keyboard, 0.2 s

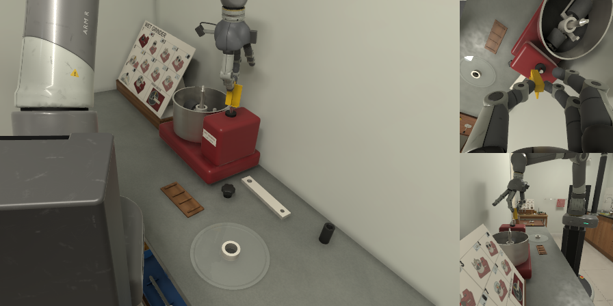R 47 359 881, 9 99 6, 28 -8 96, 12, tips 0 -14 175, 30 39 178, 0 21 180, -30 126 155. Base. Camera 691, 7 57 82, 99 -12 0

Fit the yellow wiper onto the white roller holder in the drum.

> a22 r2 w44 q13 x12
